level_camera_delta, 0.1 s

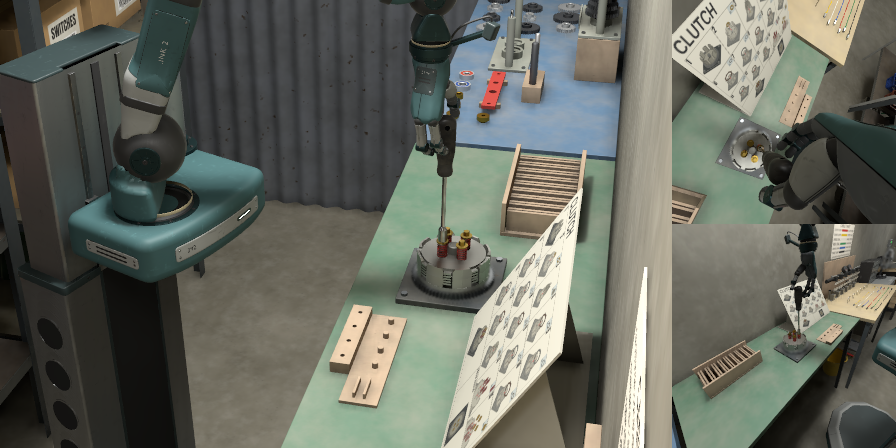R 161 737 1565, 31 80 51, -43 60 -68, 53, tips 15 13 125, 24 81 126, 6 81 125. Base. Camera 1041, -1 50 86, 100 2 0

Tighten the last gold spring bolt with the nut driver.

R502500500500442499501t500499500i499500500m500501500 B500500500
